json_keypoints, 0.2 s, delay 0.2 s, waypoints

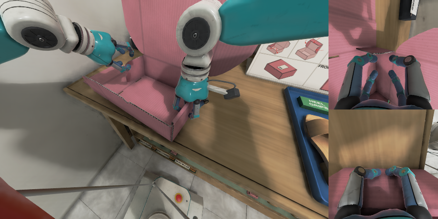R 371 38 35, -1 -8 -100, -55 83 -6, 13, tips 0 -16 119, 15 0 119, 0 11 117, -10 0 117. L 441 297 120, 76 -11 -63, 55 64 55, 40, tips 0 27 123, 26 0 123, 0 -27 123, -27 0 123. Base. Head 22 51. Camera 146 29 306, 58 24 -78, 38 -93 0
{"right": {"points": [373.0, 47.8, 154.4, 380.4, 24.2, 35.9, 362.4, 51.7, 33.8], "thumb": [0.0, -15.7, 119.1], "index": [15.3, 0.0, 119.4], "middle": [0.0, 10.6, 116.6], "ring": [-10.1, 0.0, 116.8]}, "left": {"points": [349.6, 310.6, 196.2, 457.8, 316.5, 136.5, 424.9, 278.1, 103.6], "thumb": [0.0, 26.6, 123.0], "index": [26.2, 0.0, 122.8], "middle": [0.0, -27.1, 122.9], "ring": [-26.5, 0.0, 122.9]}, "base": [0.0, 0.0, 0.000], "head": [0.389, 0.894]}

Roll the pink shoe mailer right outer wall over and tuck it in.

{"right": {"points": [373.4, 49.3, 143.9, 377.5, 32.1, 24.8, 366.5, 48.8, 23.7], "thumb": [0.0, -10.9, 116.3], "index": [3.4, 0.0, 113.0], "middle": [0.0, 6.1, 114.1], "ring": [-5.1, 0.0, 114.3]}, "left": {"points": [350.6, 310.7, 197.4, 458.1, 316.5, 136.3, 424.6, 278.2, 103.7], "thumb": [0.0, 27.2, 123.3], "index": [27.4, 0.0, 122.2], "middle": [0.0, -27.0, 122.9], "ring": [-26.8, 0.0, 123.0]}, "base": [-0.5, 0.0, -0.001], "head": [0.386, 0.894]}
